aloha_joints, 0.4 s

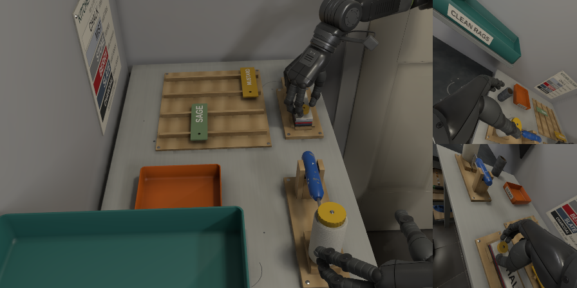R joints -37 50 27 123 61 -58 -8, 296 -399 55, -1 0 -100, 95 30 -1, 34, tips 15 22 124, 24 71 125, 6 72 125, -10 41 62, -22 40 56. L joints 29 27 -17 103 69 -60 58, 509 77 234, -6 -94 -33, -98 -1 19, 96, tips 15 12 123, 21 -106 124, 4 -106 125, -13 -107 122, -28 -104 102. Torso joints 397. Base. Camera 809 358 721, -27 -71 -66, -93 38 -3
[0.501, 0.474, -0.298, 1.803, 1.205, -1.051, 1.013, 1.00, 0.015, 0.012, 0.123, 0.021, -0.106, 0.124, 0.004, -0.106, 0.125, -0.013, -0.107, 0.122, -0.028, -0.104, 0.102, -0.645, 0.878, 0.480, 2.155, 1.057, -1.012, -0.145, 0.36, 0.015, 0.022, 0.124, 0.024, 0.071, 0.125, 0.006, 0.072, 0.125, -0.010, 0.041, 0.062, -0.022, 0.040, 0.056, 0.397, 0.000, 0.000, 0.000]

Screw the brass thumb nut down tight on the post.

[0.503, 0.474, -0.298, 1.803, 1.204, -1.052, 1.015, 1.00, 0.015, 0.012, 0.123, 0.021, -0.106, 0.124, 0.004, -0.106, 0.125, -0.013, -0.107, 0.122, -0.028, -0.104, 0.102, -0.423, 1.157, 0.250, 1.826, 1.752, -1.198, -1.207, 0.36, 0.016, 0.022, 0.124, 0.024, 0.072, 0.125, 0.006, 0.072, 0.126, -0.010, 0.041, 0.065, -0.022, 0.040, 0.059, 0.396, 0.000, 0.000, 0.000]
